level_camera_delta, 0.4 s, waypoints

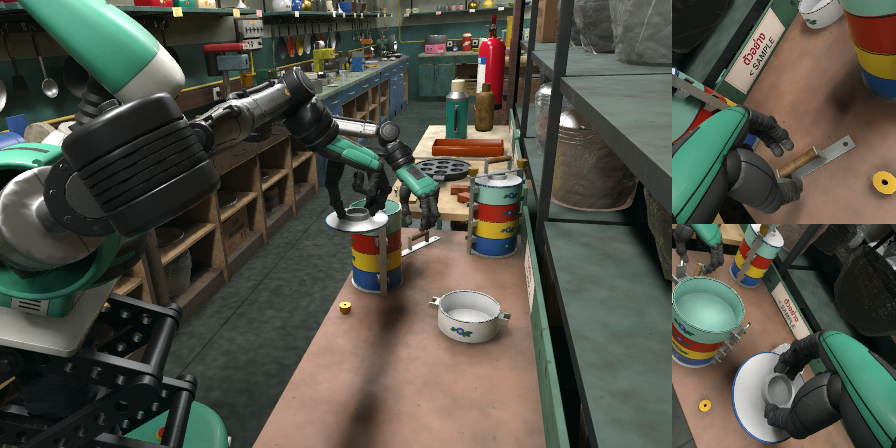R 18 281 744, -1 100 0, 95 1 31, 34, tips 15 21 124, 24 70 125, 6 71 125, -10 43 56, -22 42 51. L 169 445 1060, 0 100 2, -65 -2 76, 32, tips 15 -23 124, 24 -70 125, 7 -71 125, -10 -40 66, -21 -39 60. Base. Camera 507, -2 38 92, 100 6 0

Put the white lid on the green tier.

R527462594499531499485t502524493i498488497m500488496r500500500l500500500 L500500500500500500499t500501500i500500500m500500500r500500500l499500500 B500500500
